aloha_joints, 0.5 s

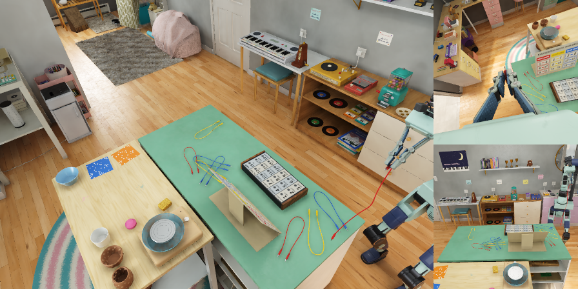R joints 25 5 18 64 13 69 -20, 596 -16 655, 69 15 -71, 21 -98 0, 8. Torso joints 344. Base. Camera 1310 362 1342, -23 -69 -68, -93 37 -6
[0.429, 0.086, 0.308, 1.121, 0.235, 1.197, -0.347, 0.06, 0.344, 0.000, 0.000, 0.000]

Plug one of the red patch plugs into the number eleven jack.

[0.430, 0.087, 0.308, 1.120, 0.236, 1.198, -0.348, 0.00, 0.344, -0.017, -0.030, 0.037]
